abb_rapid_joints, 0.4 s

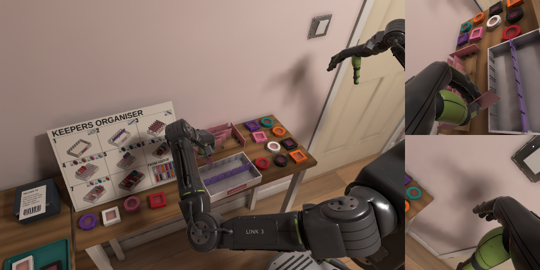R joints 72 65 -33 114 -107 102 -144, 450 -332 1078, 0 0 -100, 100 0 0, 96, tips 15 -12 123, 21 106 124, 4 106 125, -13 107 122, -28 104 102. L joints 53 44 -33 82 89 -87 -50, 528 250 891, 3 -3 -100, -28 96 -4, 0, tips 15 -40 124, 23 -54 125, 6 -54 125, -11 -42 56, -22 -42 51. Torso joints 353. Base. Camera -24 613 1621, 61 -39 -69, -54 -84 -1
T_ROB_R: MoveAbsJ [72.0,64.6,-32.8,113.6,-107.2,102.5,-143.9], vmax, fine, tool0;
T_ROB_R: g_MoveTo 96.0;
T_ROB_R: Set_thumb [14.9,-11.9,123.1];
T_ROB_R: Set_index [21.1,105.6,124.2];
T_ROB_R: Set_middle [3.9,106.2,125.3];
T_ROB_R: Set_ring [-12.6,106.7,121.6];
T_ROB_R: Set_little [-28.2,104.3,102.2];
T_ROB_L: MoveAbsJ [53.0,44.1,-33.1,82.1,89.0,-86.5,-50.4], vmax, fine, tool0;
T_ROB_L: g_MoveTo 0.0;
T_ROB_L: Set_thumb [15.5,-40.0,123.5];
T_ROB_L: Set_index [23.5,-53.8,124.8];
T_ROB_L: Set_middle [6.2,-53.5,124.9];
T_ROB_L: Set_ring [-10.5,-42.4,55.8];
T_ROB_L: Set_little [-22.0,-41.8,51.1];
Set_torso [352.8];
Set_base [0.0,0.0,0.0];

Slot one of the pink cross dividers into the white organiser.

T_ROB_L: MoveAbsJ [49.5,48.8,-32.2,87.7,96.7,-95.8,-62.4], vmax, fine, tool0;
T_ROB_L: Set_thumb [16.4,-48.8,120.0];
T_ROB_L: Set_index [22.5,-49.1,122.9];
T_ROB_L: Set_middle [6.3,-48.8,122.9];
T_ROB_L: Set_ring [-10.7,-42.6,55.5];
T_ROB_L: Set_little [-21.6,-41.8,51.0];
Set_base [0.0,-0.1,0.0];
